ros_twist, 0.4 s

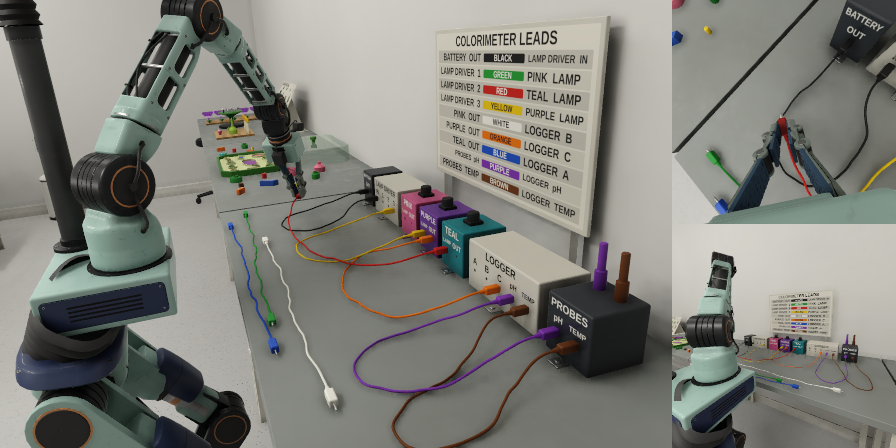R 453 467 864, 25 34 -91, 81 -59 1, 13. Base. Camera 161 -967 1266, 25 91 -33, 95 -29 -7

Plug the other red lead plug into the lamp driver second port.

twist: {linear: {x: 0.122, y: -0.105, z: 0.011}, angular: {x: 0.00, y: -0.01, z: -0.71}}
gripper: {position: 0.000}
cmd_vel: {linear: {x: 0.000, y: 0.000}, angular: {z: 0.000}}
